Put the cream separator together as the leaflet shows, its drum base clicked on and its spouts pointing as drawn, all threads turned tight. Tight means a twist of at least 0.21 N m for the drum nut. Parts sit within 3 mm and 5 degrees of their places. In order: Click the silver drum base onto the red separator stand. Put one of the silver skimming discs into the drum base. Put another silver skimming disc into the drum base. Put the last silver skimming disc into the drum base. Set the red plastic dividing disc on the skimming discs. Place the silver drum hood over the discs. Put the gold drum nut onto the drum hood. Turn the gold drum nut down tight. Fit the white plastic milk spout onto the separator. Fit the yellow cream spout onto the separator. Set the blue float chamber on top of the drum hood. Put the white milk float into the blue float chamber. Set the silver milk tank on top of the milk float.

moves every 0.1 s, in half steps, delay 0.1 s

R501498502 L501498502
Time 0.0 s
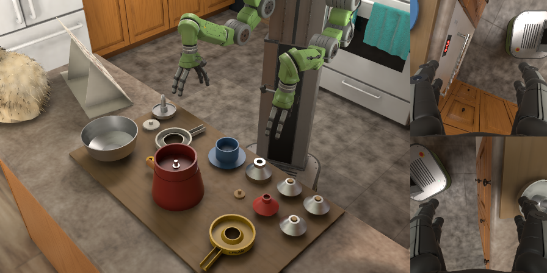C539 R484745639500599485426489433126t518426647i518574647m482574647r482426647e534714700 L564745576490600500540504591126t518574647i518426647m482426647r482574647e612703638

R501494502 L501494502
R501480502e499482498 L501480502e499482498
R501464502e499466498 L501462502e499466498
R504450502e499456498 L504450502e499456498
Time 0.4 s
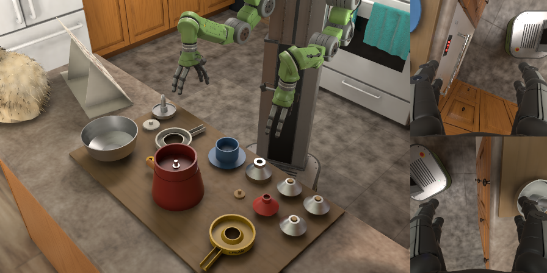C539 R484742639500599485427489433126t518426647i518574647m482574647r482426647e533713699 L564742575490600500540504591126t518574647i518426647m482426647r482574647e611701638

R504448502e499452498 L504450502e499454498
R501454502e499454498 L501454502e499454498
R501458502e499458498 L501458502e499456498
R501464502e500464500 L501464502e500462500
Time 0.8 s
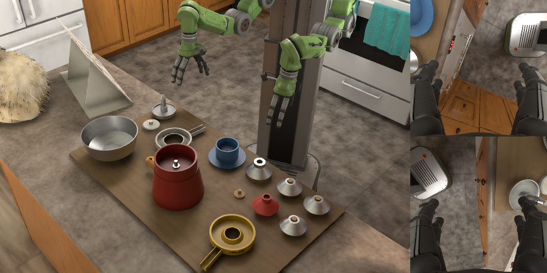C539 R484730639500599485426489433126t518426647i518574647m482574647r482426647e533700699 L564730576491600500540504591126t518574647i518426647m482426647r482574647e611689638

R501480502e501476502 L501480502e500474500
hold
hold
hold
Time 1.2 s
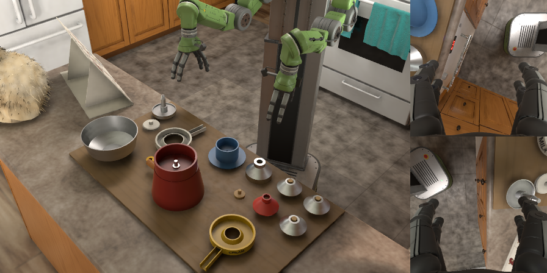C539 R484728639500599485426489433126t518426647i518574647m482574647r482426647e534697700 L564728576491600500540504591126t518574647i518426647m482426647r482574647e612685638

hold
R503496500498498501500 L504496499498502501500t500499500i500501500m500501500r500499500
R500496497498482504500t500506500i500494500m500494500r500506500e498504497 L512494496494518499500t500494500i500506500m500506500r500494500
R497494492499464508500t500512500i500489500m500489500r500511500 L524492492490536497500t500488500i500512500m500512500r500488500e507504502
R494492485496448515500i500489500m500489500r500511500 L535490487486554495500t500489500i500512500m500512500r500488500
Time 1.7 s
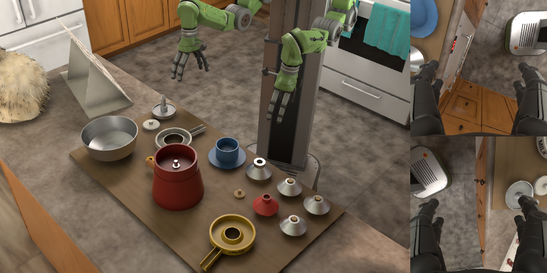C539 R484728639499599484433487427125t518429647i518570647m482570647r482430647e533697699 L566727575491600498549506587124t518570647i518430647m482430647r482570647e613686638

R493490480497432520500t500509499i500489499m500489499r500511499 L543488481482570493500t500491500i500511500m500511500r500489500
R494488478498418524500t500506500i500489500m500489500r500511500 L552482477480584490500t500494500i500510500m500510500r500490500
R491486474497408527500t500505500i500496500m500496500r500504500 L558480475478594486500t500495500i500504500m500504500r500496500
R490484473498402531500t500506500i500495500m500495500r500505500 L561480475477600482500t500495500i500504500m500504500r500496500
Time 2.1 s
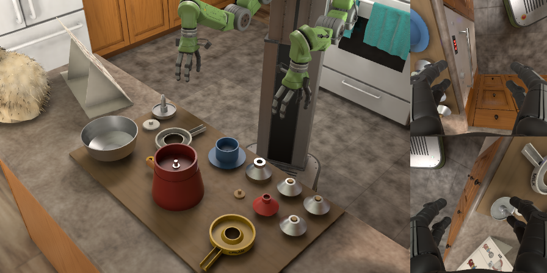C539 R482726634495598481475480405101t518441646i518558647m482558647r482442647e533697698 L574725570493599490583511554101t518559647i518442647m482442647r482558647e616685641

R491484474499402533500t500500501i500492501m500492501r500508501 L560482474478600476500t500501500i500507500m500507500r500493500
R491486474502404533500t500514501i500469498m500469498r500531498 L560482474478600474500t500486501i500530498m500530498r500470498
R490486473503404535500t500500499i500500499m500500499r500500499 L560482474482598471500t500499500i500501500m500501500r500499500
R493484473505404538500t500508500i500495500m500495500r500505500 L560482474482598469500t500490500i500508500m500508500r500492500
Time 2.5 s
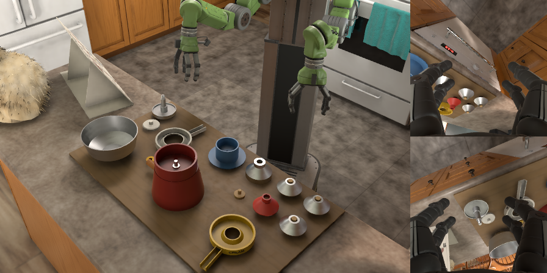C539 R479723627487596473558485420074t518450648i518540647m482540647r482460647e532695697 L589720563497597476596496471075t518551648i518460647m482460647r482540647e622687644

R493482473508404539500t500496499i500516500m500516500r500484500 L562482472481598464500t500504499i500485500m500485500r500515500
R491482474509406540500t500498500 L560482474482596461500
R491484474509408540500 L560480474482594459500
R493482473511408542500e499496496 L560482474484594455500e509550489
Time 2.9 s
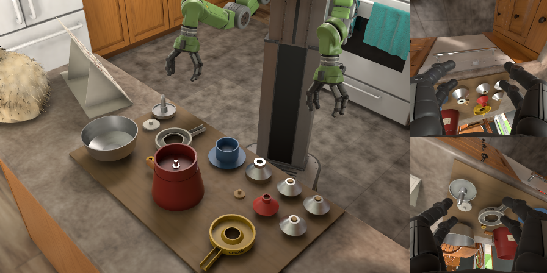C539 R477719621481593468597513480087t518448647i518551647m482551647r482449647e532693696 L602717556501593464547468418086t518552647i518449647m482449647r482551647e625689646

R494482475513408545500e500496497 L560482474486592453500e508554484
R493484473516410545500 L559482472486590451500e512522499
R493482473517410547500 L560482474486590446500
R495480476518412549500 L561482475488588442500e515508507
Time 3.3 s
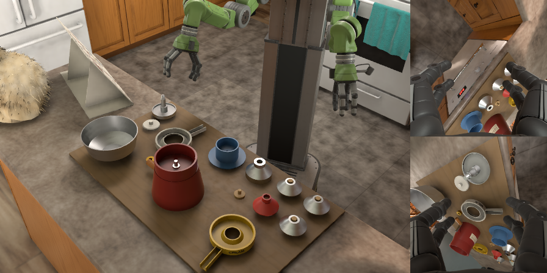C539 R475715614475589462577542547090t518447647i518553647m482553647r482447647e532691694 L616713550504588452471456415089t518553647i518447647m482447647r482553647e628696646

R496482478519412550500 L561480475489586441500e514510502
R494480475520414552500 L558482475489582441500
R494480475523414552500 L556484474489576441500
R495480476524416554500 L549486479492564449500
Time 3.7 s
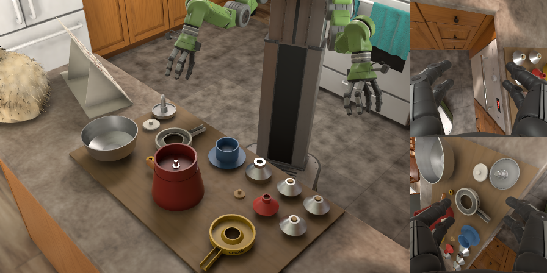C539 R473712609469585458522550584090t518447647i518553647m482553647r482447647e532691693 L627709544507582443417473451089t518553647i518447647m482447647r482553647e630697646

R497478475524418554500 L540488483495548459500
R498478477527420554500 L529490489497526475500
R497478480526426553500 L520492493
R501480484522440544500 L510494497
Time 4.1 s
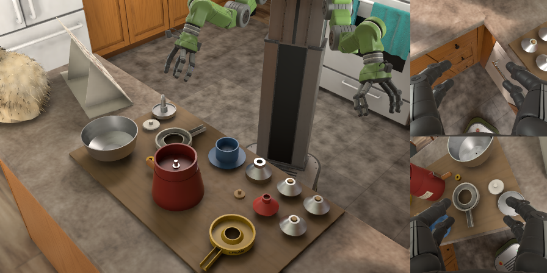C539 R472707602463580452443521579090t518447647i518553647m482553647r482447647e532690691 L637707540509577437401501486089t518553647i518447647m482447647r482553647e632696646

R502482489516456533500 L503496500498500501500
R502486493509476519500 L500498503
R503490498
Re484550467
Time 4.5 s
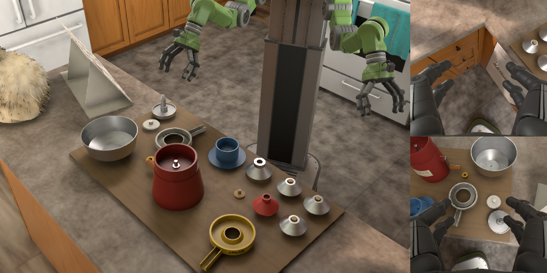C539 R473703599460577450421500562090t518447647i518553647m482553647r482447647e532690691 L638706539509577436401500486089t518553647i518447647m482447647r482553647e633696646

R501498502500500500500
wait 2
R500498503
hold
R501496504 L501498504
L501496504
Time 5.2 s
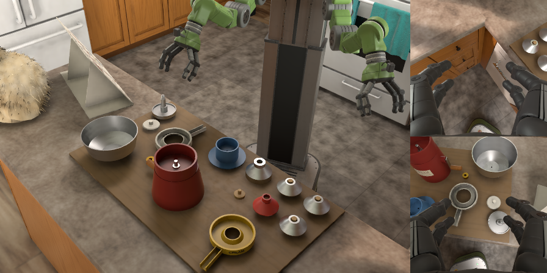C539 R473703599460577450421500562090t518447647i518553647m482553647r482447647e532690690 L638706539509577436401500486089t518553647i518447647m482447647r482553647e633696646

hold
R500498503
hold
hold
B503501496
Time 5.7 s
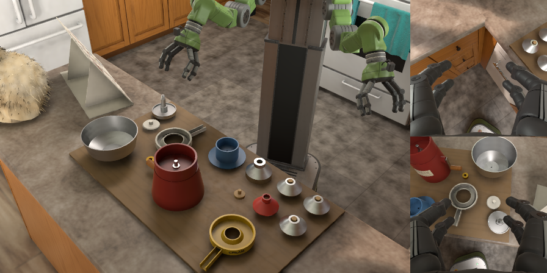C539 R473703599460577450421500562090t518447647i518553647m482553647r482447647e532690690 L638706539509577436401500486089t518553647i518447647m482447647r482553647e633696646

B510506485
B520512469
B530516454
B539520443
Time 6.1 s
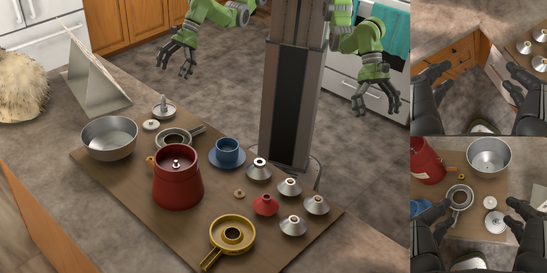C539 R468702602458576451424500565090t518447647i518553647m482553647r482447647e531690688 L630705534506576435400500490089t518553647i518447647m482447647r482553647e630696639

B545523436
B546524432
B545522434
B541520439
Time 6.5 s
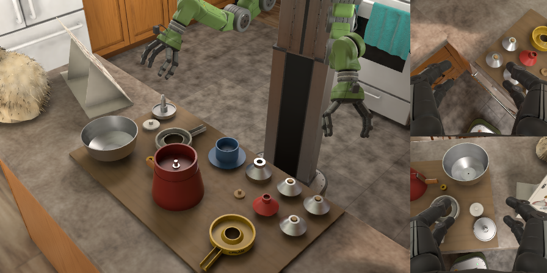C539 R452703605449577461438499578090t518447647i518553647m482553647r482447647e530690680 L598706507494577436400500509089t518553647i518447647m482447647r482553647e618696613

B534517448
B525513461
B515508477
hold
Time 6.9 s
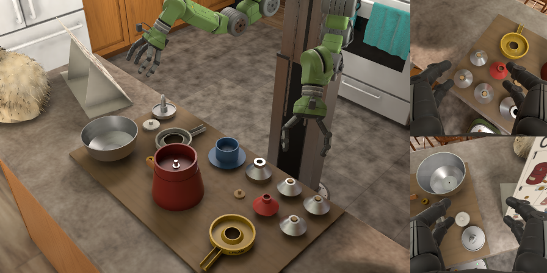C539 R437703612444577469451500587090t518447647i518553647m482553647r482447647e528690674 L566706492484577438403500525089t518553647i518447647m482447647r482553647e603696594

hold
hold
hold
hold
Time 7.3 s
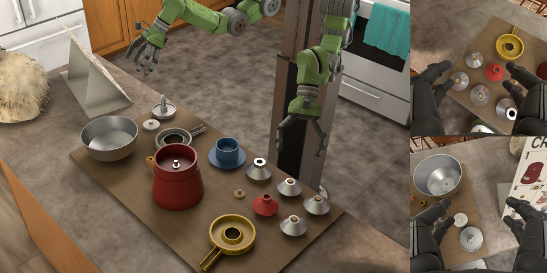C539 R437702614443576470453500588090t518447647i518553647m482553647r482447647e527690673 L564705493483576438404500526089t518553647i518447647m482447647r482553647e602696592

hold
hold
hold
hold
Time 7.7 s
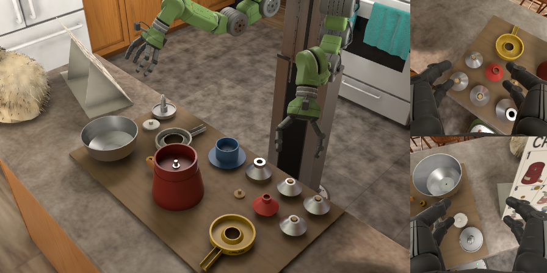C539 R436703613444577470453500588090t518447647i518553647m482553647r482447647e527690673 L563706492483577438404500527089t518553647i518447647m482447647r482553647e602696592

hold
R512510500t500506500i500497500m500497500r500503500
R525524494501498498500t500512500i500491500m500491500r500509500
R540534498t500513500i500488500m500488500r500512500
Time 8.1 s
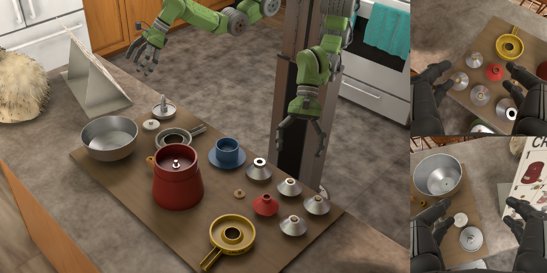C539 R438704613444577470452500588086t518450647i518552647m482552647r482448647e529691674 L564706492483576438404500527089t518553647i518447647m482447647r482553647e602696592

R554540506501498498500t500508500i500488500m500488500r500512500
R568550514501496498500i500488500m500488500r500512500
R576558521500496496500t500502500i500488500m500488500r500512500
R574562525500496496500t500505500i500488500m500488500r500512500
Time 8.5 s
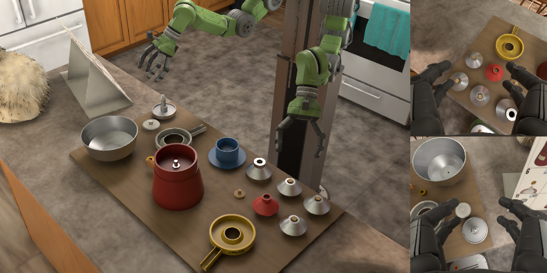C539 R449713613445578469451499587063t518460647i518540647m482539647r482461647e537695679 L564706492483577438404500527089t518553647i518447647m482447647r482553647e602696592

R563566523502496497500t500510500i500494500m500494500r500506500
R544564519t500512500i500495500m500495500r500505500
R528556512501498498500t500505499i500492498m500492498r500508498
R513544505t500516495i500472491m500472491r500528491
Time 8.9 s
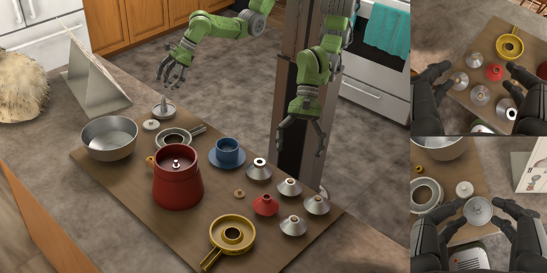C539 R463728618448579469449500586042t518471647i518529647m482529647r482471647e549700691 L564706492483577438404500527089t518553647i518447647m482447647r482553647e602696592

R505532503t500505499i500494499m500494499r500506499
R502516501t500516496i500484495m500484495r500516495
Rt500494502i500514504m500514504r500486504
hold
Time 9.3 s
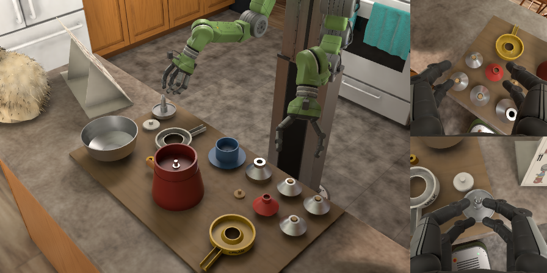C539 R464734618448579469448500585013t518483644i518512643m482512643r482488643e550701691 L564706492483577438404500527089t518553647i518447647m482447647r482553647e602696592

hold
hold
R496514500501498498500
R490530497
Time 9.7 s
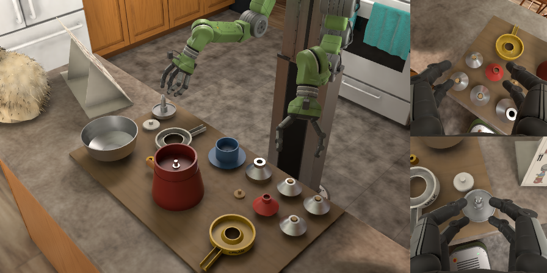C539 R464734618448580469448500585036t518474646i518526646m482526646r482474646e549702691 L564706492483577438404500527089t518553647i518447647m482447647r482553647e602696592

R489538496
R490540497498500499500
R495536497
R498530499t500502500i500498500m500498500r500502500
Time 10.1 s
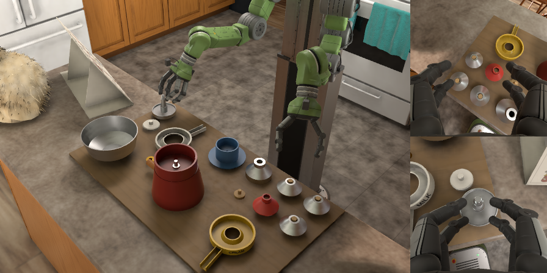C539 R461743617449580468447500585036t518474646i518526646m482526646r482474646e548704690 L564706492483577438404500527089t518553647i518447647m482447647r482553647e602696592

R500518500t500504500i500496500m500496500r500504500
R501512503
Rt500504500i500496500m500496500r500504500e498516499 Le500498500
Rt500504500i500496500m500496500r500504500
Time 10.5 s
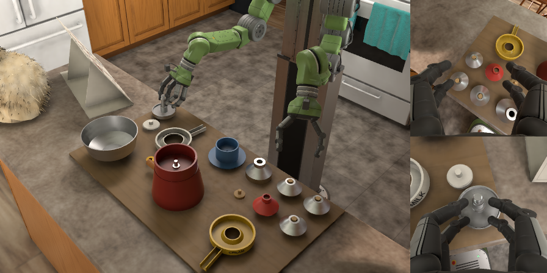C539 R461747617449580468447501585029t518477646i518523646m482523646r482477646e548706690 L564706492483577438404500527089t518553647i518447647m482447647r482553647e602696592

Rt500504500i500496500m500496500r500504500
R502498501t500504500i500496500m500496500r500504500
Rt500504500i500496500m500496500r500504500
Rt500504500i500496500m500496500r500504500
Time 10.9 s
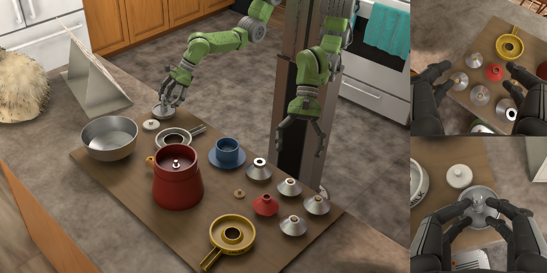C539 R461747617449580468447500585020t518482646i518518646m482518646r482482646e548707690 L564706492483577438404500527089t518553647i518447647m482447647r482553647e602696592

Rt500504500i500496500m500496500r500504500
Rt500501500i500496500m500496500r500504500
Rt500499500i500501500m500496500r500504500
Ri500501500m500496500r500504500
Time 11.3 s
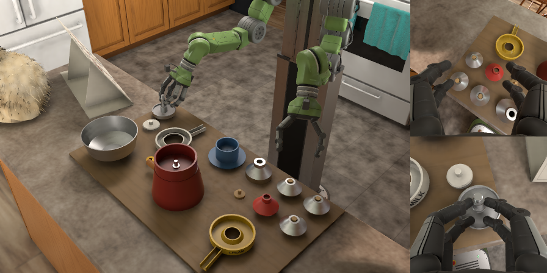C539 R461747617449580468447500585015t518484647i518516647m482514646r482486646e548707690 L564706492483577438404500527089t518553647i518447647m482447647r482553647e602696592

Rm500496500r500504500
Rm500496500r500504500
Rm500496500r500504500
Rm500496500r500504500
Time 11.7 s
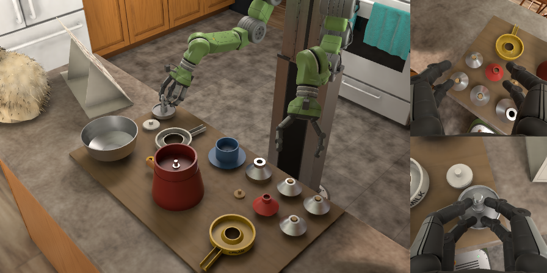C539 R461747617449580468447500585017t518483646i518517647m482510646r482490646e548707690 L564706492483577438404500527089t518553647i518447647m482447647r482553647e602696592

Rm500496500r500504500
R500500500t500507498i500489496m500491496r500509496
Rt500523489i500468483m500471481r500529481
Rt500501500i500498500m500498499r500502499
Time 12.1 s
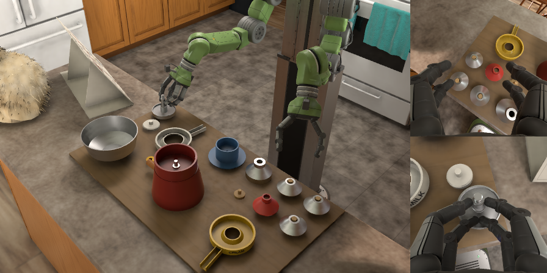C539 R461747617449580468447500585014t518485646i518515646m482506646r482494646e548707690 L564706492483577438404500527089t518553647i518447647m482447647r482553647e602696592

Rt500515493i500478489m500477487r500523487
Rt500529483i500460473m500461470r500539470
R502492501t500537474i500451459m500452455r500548455 L508504502t500502500i500498500m500498500r500502500
R502480501t500536475i500452461m500453456r500547456 L519512499500498500500
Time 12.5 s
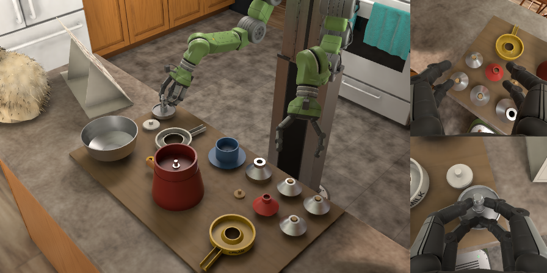C539 R461747617449580468447501585011t518487645i518514645m482505645r482495645e548707689 L564706492483577438404500527089t518553647i518447647m482447647r482553647e602696592

R503464499 L532524498500494500500
R503450495500498500500t500534477i500451461 L542536495500492500500
R504438477500494500500 L549548492500492500500
R508432451500490500500 L552560491500490500500
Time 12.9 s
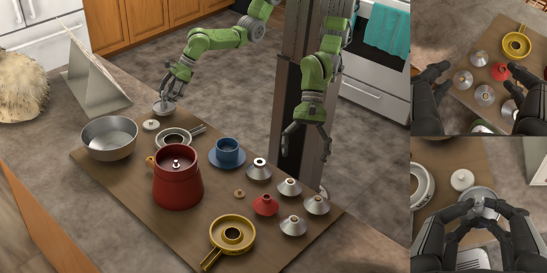C539 R461739615450580468446500584010t518488645i518514645m482504645r482496645e546705688 L571712491486577437403500522093t518554647i518446647m482446647r482554647e605700595

R511434430500488500500 L547570488500490500500
R514438413500486500500 L539574486500490500500
R515446407500486500500 L530570485500490500500
R514450404499486502500 L519558488498492499500
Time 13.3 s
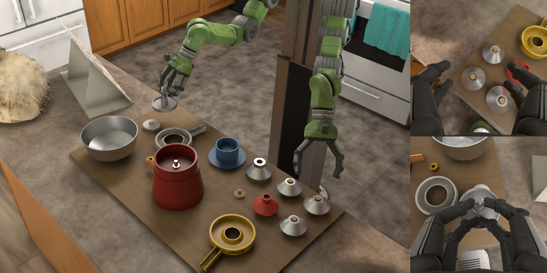C539 R464725598453580463439500579010t518488645i518514645m482504645r482496645e537701677 L581728488490577437401500515093t518554647i518446647m482446647r482554647e607705597

R515454402499486502500 L511544493498494499500
R518456402498486499500 L505532496
R518460402498486499500 L501518498
R516462401497486501500 L502508501
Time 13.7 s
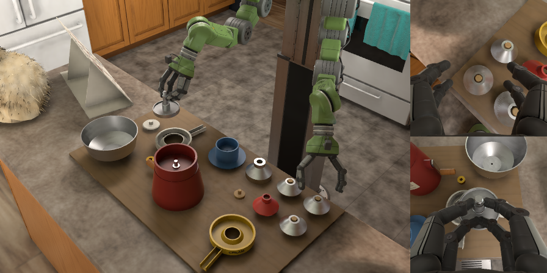C539 R467717579457581460432500573010t518488645i518514645m482504645r482496645e531697665 L583737485493577436401500512093t518554647i518446647m482446647r482554647e607708598

R516464401497486501500 L501500503
R515468400498486499500
R516470398498486499500
R516472398497486501500
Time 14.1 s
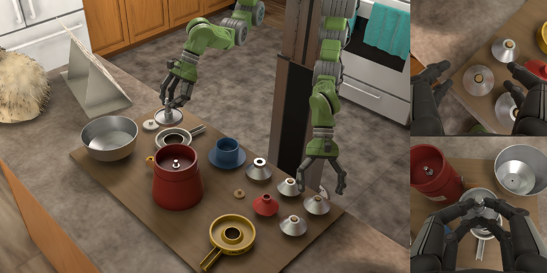C539 R471709553462581455424500565010t518488645i518514645m482504645r482496645e525687644 L583738485493577436401500512093t518554647i518446647m482446647r482554647e607708598

R516476398497486501500
R517478396497486501500
R515482400497486501500
R513488406497488501500
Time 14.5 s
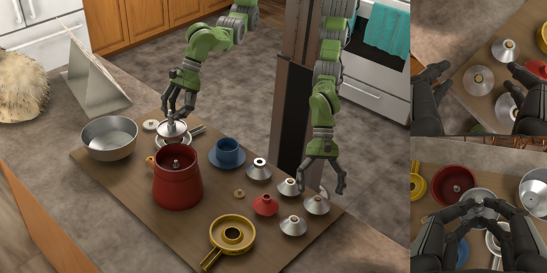C539 R475704529466581452418500557010t518488645i518514645m482504645r482496645e522676627 L583738485493577436401500512093t518554647i518446647m482446647r482554647e607708598

R511496418497490501500
R510506436497492501500
R507514460497494501500
R500520484
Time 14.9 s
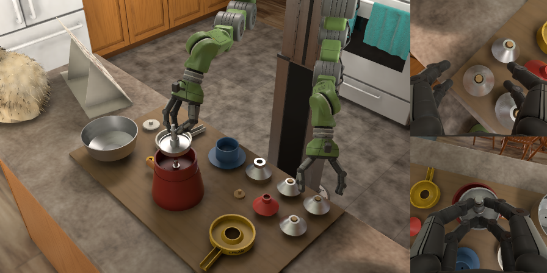C539 R478704512470581450414500551010t518488645i518514645m482504645r482496645e521668616 L583738485493577436401500512093t518554647i518446647m482446647r482554647e607708598

R498516499
hold
R500500504
hold
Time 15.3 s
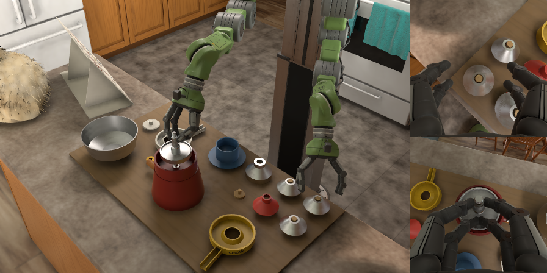C539 R478707510470580449414500550010t518488645i518514645m482504645r482496645e521669616 L583738485493577436401500512093t518554647i518446647m482446647r482554647e607708598

hold
R498498503497500501500
R495500504
R497502505497500501500
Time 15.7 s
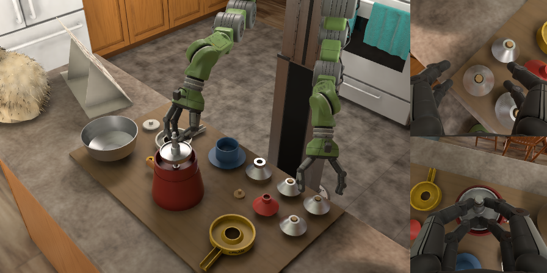C539 R478708510470580448414500550010t518488645i518514645m482504645r482496645e521669616 L583738485493577436401500512093t518554647i518446647m482446647r482554647e607708598

R498506503
R500514504
R500522504
R501526505
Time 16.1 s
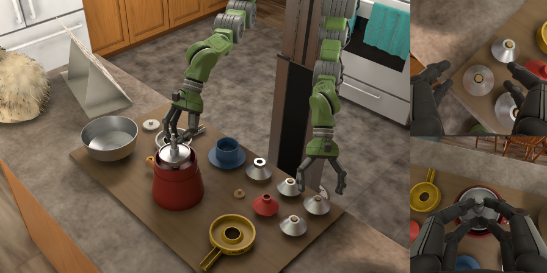C539 R477709510469579447414500550010t518488645i518514645m482504645r482496645e520671616 L583738485493577436401500512093t518554647i518446647m482446647r482554647e607708598

R500520504
R501514503
R500512504
R501508505
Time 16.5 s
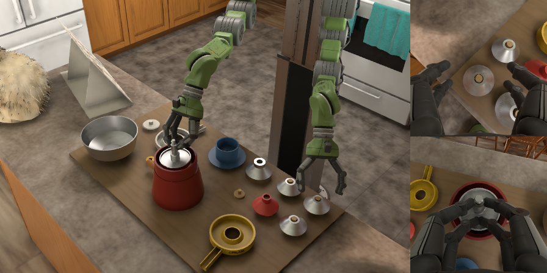C539 R477715510470579447414500550010t518488645i518514645m482504645r482496645e520674617 L583738485493577436401500512093t518554647i518446647m482446647r482554647e607708598

R500506504
R501506503
R500510504
R500516504e498498499
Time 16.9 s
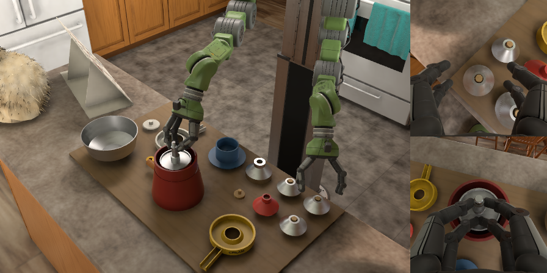C539 R477717510469579447414500550010t518488645i518514645m482504645r482496645e521674617 L583738485493577436401500512093t518554647i518446647m482446647r482554647e607708598

R500522504
R498528503
R498534503
R498538503
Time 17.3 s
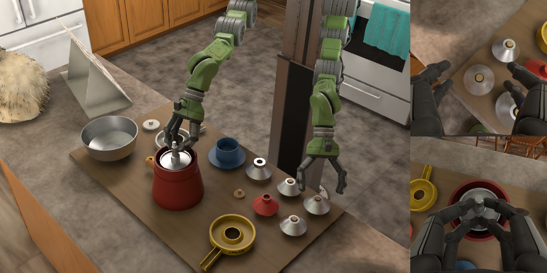C539 R477717510469578446414500550010t519488644i518514645m482504645r482496645e521674617 L583738486493577436401500512093t518554647i518446647m482446647r482554647e607707598

R500542504
R500546504
R499546506
R499548506
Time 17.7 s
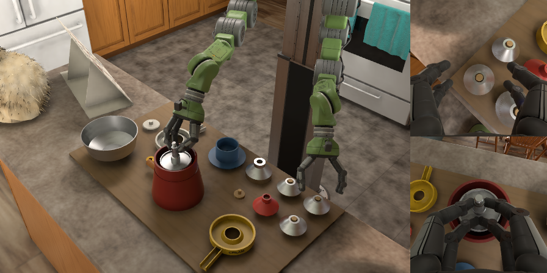C539 R477717510468577445414500550010t519488644i518514645m482504645r482496645e521675617 L583738486492577436401500512093t518554647i518446647m482446647r482554647e607707598

hold
hold
R498536503
R498526503
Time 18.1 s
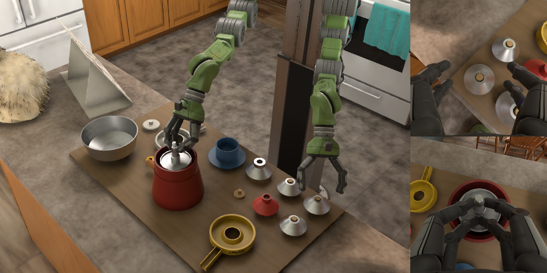C539 R477717510468576444414500550010t519488644i518514645m482504645r482496645e521676617 L583738486492576436401500512093t518554647i518446647m482446647r482554647e607707598

R498512503
R498498503
R498494503
R498492503
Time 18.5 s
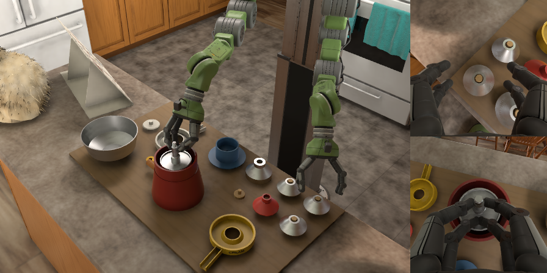C539 R477717510469579447414500550010t518488644i518514645m482504645r482496645e521674617 L583738485493577436401500512093t518554647i518446647m482446647r482554647e607707598

hold
R498492503
hold
hold
R498496503t500519490i500471485m500472482r500528482 L499512497
